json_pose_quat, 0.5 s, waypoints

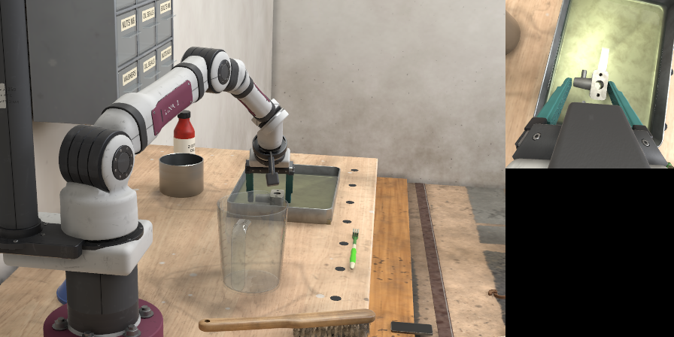R 641 -150 24, 51 6 -86, 12 -99 0, 68. Camera -1029 -373 616, 94 15 -30, 16 -99 2
{"arm": {"position": [0.641, -0.150, 0.024], "rotation": [0.014, -0.961, -0.058, -0.268], "gripper": 0.068}}

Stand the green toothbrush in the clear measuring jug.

{"arm": {"position": [0.641, -0.150, 0.023], "rotation": [0.017, -0.960, -0.060, -0.274], "gripper": 0.078}}
